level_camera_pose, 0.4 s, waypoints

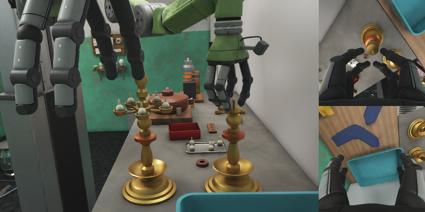R -69 50 288, 0 100 0, 31 0 95, 126, tips 18 -74 147, 18 74 147, -18 74 147, -18 -74 147. L 147 175 636, 0 100 0, -76 0 -65, 36, tips 19 26 145, 18 -26 146, -18 -11 145, -18 11 146. Base. Camera 391, -2 27 96, 100 6 0
R483512322500600500531500595126t500500500i500500500m500500500r500500500 L537544409500600500424500435036t500500500i500500500m500500500r500500500 B500500500

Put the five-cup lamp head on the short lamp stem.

L538532423500600500435500424064t499517502i500484502m500472502r500528501
